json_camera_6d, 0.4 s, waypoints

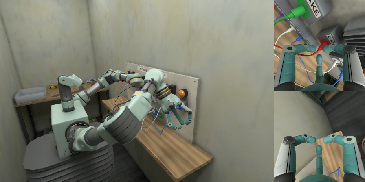R 204 150 659, 53 85 -4, -67 45 59, 22, tips 0 -19 133, 17 10 132, -17 9 132. L 149 55 1095, 67 54 52, 60 -80 6, 23, tips 0 19 133, 17 -9 132, -17 -10 133. Base. Camera 640, -4 -95 -31
{"right": {"position": [0.204, 0.150, 0.659], "rotation": [-0.518, 0.287, -0.806, -0.669, 0.450, 0.591], "gripper": 0.022, "thumb": [0.000, -0.019, 0.133], "index": [0.017, 0.010, 0.132], "middle": [-0.017, 0.009, 0.132]}, "left": {"position": [0.149, 0.055, 1.095], "rotation": [-0.448, -0.265, 0.854, 0.597, -0.800, 0.065], "gripper": 0.023, "thumb": [0.000, 0.019, 0.133], "index": [0.017, -0.009, 0.132], "middle": [-0.017, -0.010, 0.133]}, "base": [0.000, 0.000, 0.000]}

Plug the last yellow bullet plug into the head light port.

{"right": {"position": [0.205, 0.150, 0.660], "rotation": [-0.518, 0.286, -0.806, -0.669, 0.452, 0.590], "gripper": 0.022, "thumb": [0.000, -0.019, 0.132], "index": [0.017, 0.009, 0.132], "middle": [-0.017, 0.009, 0.132]}, "left": {"position": [0.122, 0.039, 1.079], "rotation": [-0.448, -0.265, 0.854, 0.597, -0.800, 0.065], "gripper": 0.023, "thumb": [0.000, 0.019, 0.133], "index": [0.017, -0.009, 0.132], "middle": [-0.018, -0.010, 0.133]}, "base": [0.000, -0.001, 0.000]}
